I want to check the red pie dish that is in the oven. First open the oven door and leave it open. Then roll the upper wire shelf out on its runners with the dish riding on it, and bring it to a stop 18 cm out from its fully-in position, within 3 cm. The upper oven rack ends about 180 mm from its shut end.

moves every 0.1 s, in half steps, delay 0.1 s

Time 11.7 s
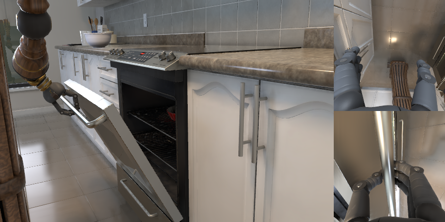C513 R395568571559575530433566466007t500484644i523508644m500509645r477508645e398481489 L241493548500600500589500546126t500576645i523426647m500426647r477426647e279451473

Rt500491500i500513502m500510502r500512502
Rt500493500i500506501m500506501r500506501
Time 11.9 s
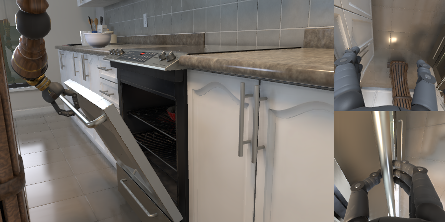C513 R394567571558575530433566466019t500479645i523516645m500516645r477516645e397481488 L240493548500600500589500546126t500576645i523426647m500426647r477426647e279451473

Rt500495500
Rt500496500i500503500m500505500r500504500
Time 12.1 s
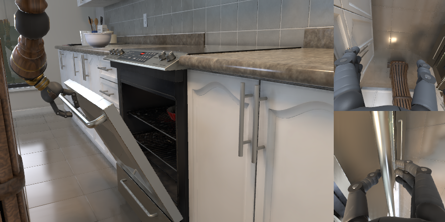C513 R393567570558575530433566466028t500474645i523522646m500520646r477522646e397481488 L240493548500600500589500546126t500576645i523426647m500426647r477426647e279451473

R493486495498500504500t500499500i500504500m500505500
R483468490495500511500t500501500
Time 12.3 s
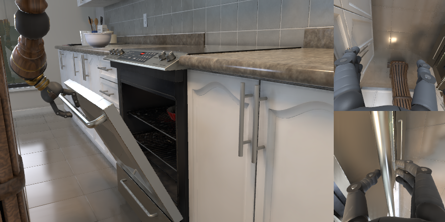C513 R393567570558575530433566466033t500472645i523522646m500522646r477522646e397481488 L240493548500600500589500546126t500576645i523426647m500426647r477426647e279451473

R477458487492500515500
R477454487490500519500
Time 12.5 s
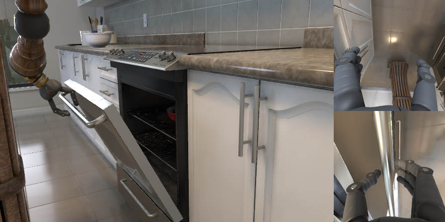C513 R391564569555578528430562465036t500471645i523525646m500525646r477525646e398483485 L240493548500600500589500546126t500576645i523426647m500426647r477426647e279451473

R485452492489500523500
R495454495489500527500
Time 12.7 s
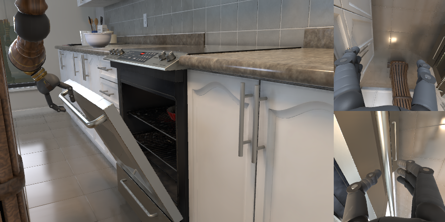C513 R388559568549583525426555462036t500472645i523526646m500526646r477525646e400484482 L240493548500600500589500546126t500576645i523426647m500426647r477426647e279451473

R500454498488500531500
R506452501488498533500t500501500m500499500r500499500
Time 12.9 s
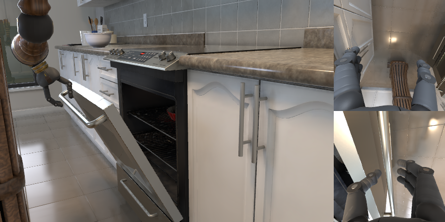C513 R387554567540589522421546460036t500472645i523526646m500526646r477525646e403485480 L240493548500600500589500546126t500576645i523426647m500426647r477426647e279451473

R521452507488498533500t500504500i500496500m500495500r500496500
R540450515488498533500
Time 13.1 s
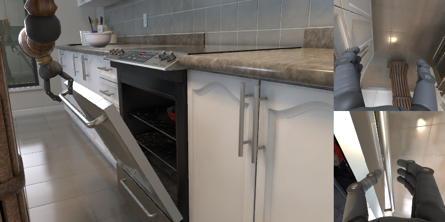C513 R388549567529594518416534458036t500472645i523526646m500526646r477525646e410486480 L240493548500600500589500546126t500576645i523426647m500426647r477426647e279451473

R564450524488500531500t500504500m500495500r500496500
R580452534491500527500t500504500i500496500m500495500r500496500
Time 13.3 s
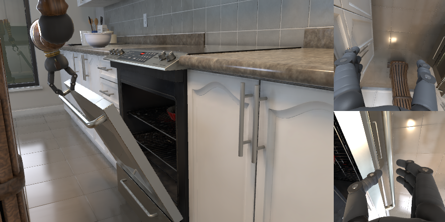C513 R391543568517598514413521456030t500475645i523524646m500523646r477523646e420485483 L240493548500600500589500546126t500576645i523426647m500426647r477426647e279451473

R592464539495500524500t500504500m500495500r500496500
R596478538498500518500t500504500i500496500m500495500r500496500
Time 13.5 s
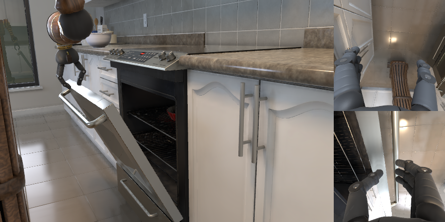C513 R400538572506599511411510455026t500477645i523522646m500520646r477521646e433482489 L240493548500600500589500546126t500576645i523426647m500426647r477426647e279451473

R587502533501500512500t500504500i500496500m500495500r500496500
R571526527505500509500t500504500m500495500r500496500
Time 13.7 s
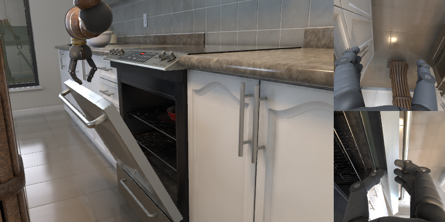C513 R410536576499600510411504455020t500479645i523520646m500517646r477518646e447477493 L240493548500600500589500546126t500576645i523426647m500426647r477426647e279451473

R549550514505500505500t500504500i500496500m500495500r500496500
R524564503505500505500t500504500m500496500r500496500 L500500500
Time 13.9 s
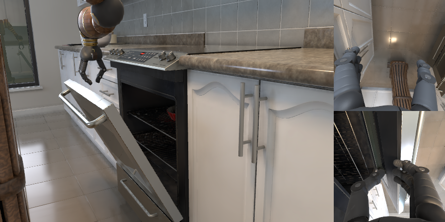C513 R418538579496599511411501455015t500481645i523518646m500514647r477516646e453474494 L240493548500600500589500546126t500576645i523426647m500426647r477426647e279451473

R497562492503500504500t500504500i500496500m500497500r500496500
R474554479503500504500t500504500i500496500r500496500
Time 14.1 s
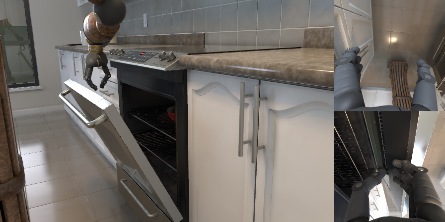C513 R421545580494599513411500455011t500483645i523516646m500512647r477514646e454474493 L240493548500600500589500546126t500576645i523426647m500426647r477426647e279451473

R459546471503500506500t500504500i500497501
R450544462503500506500t500503499i500505502m500498500r500499500
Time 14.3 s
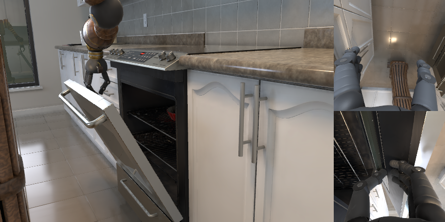C513 R419551579492599514411499454007t500485645i523507644m500510646r477512646e451476491 L240493548500600500589500546126t500576645i523426647m500426647r477426647e279451473

R446542461503500504500t500509497i500502501m500496499r500496499
R442542461503502504500t500513494i500499499m500494497r500493497
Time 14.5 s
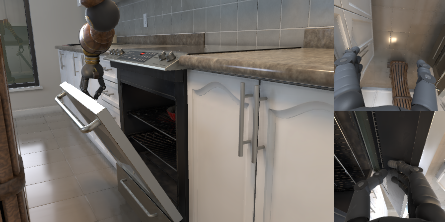C513 R414555575489598515411497454003t500487644i523506644m500508646r477510646e449478488 L241493548500600500589500546126t500576645i523426647m500426647r477426647e279451473

R437548456505502507500t500511496m500496498r500494498
R429556451505500509500t500496502i500508504m500504501r500502501
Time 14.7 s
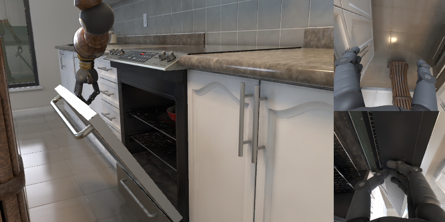C513 R408560571488598516411496455000t500492643i523502643m500506645r477508645e445481485 L241493548500600500589500546126t500576645i523426647m500426647r477426647e279451473

R426562447505500509500i500511506m500505502
R428566447505502509500i500513506m500505502
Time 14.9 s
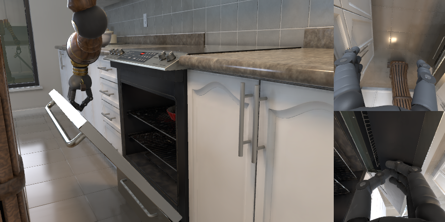C513 R401565567484597518411494454000t500493643i523502642m500507645r477505645e440483480 L241493548500600500589500546126t500576645i523426647m500426647r477426647e279451473

R430570447505502509500i500513505m500504501
R432572447505502509500i500513504m500501500
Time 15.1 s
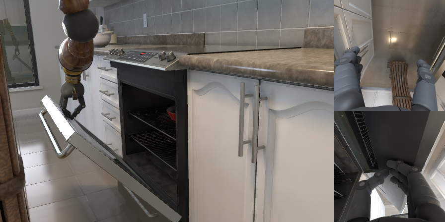C513 R393572562481596520411492455003t500489644i523504645m500510647r477509646e434485476 L241493548500600500589500546126t500576645i523426647m500426647r477426647e279451473

R436576448503502508500i500513504m500499500
R439580452503500508500i500514504
